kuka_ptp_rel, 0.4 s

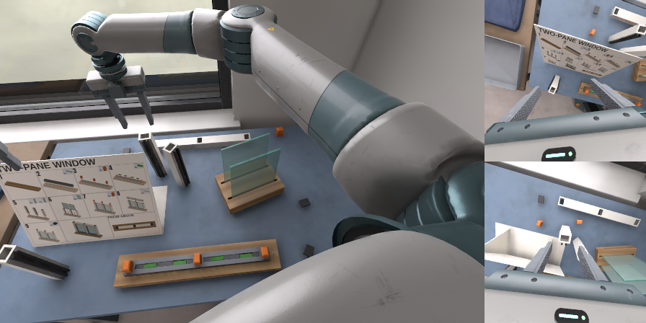R joints 86 9 -92 62 89 -86 71, 730 -22 293, -1 1 -100, -31 -95 0, 66. L joints 84 48 -72 101 88 -104 52, 611 302 401, 0 0 -100, 0 -100 0, 128. Torso joints 874. Base. Head -30 54. Camera 121 -35 809, 51 -30 -81, -50 -87 0

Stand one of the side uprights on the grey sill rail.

R: PTP_REL {A1 -1.01, A2 -0.74, A3 -1.32, A4 -1.34, A5 -0.37, A6 1.47, A7 0.11}
L: PTP_REL {A1 0.21, A2 -0.04, A3 0.09, A4 -0.03, A5 0.17, A6 -0.22, A7 0.04}
SET_torso({t1 -2.4})
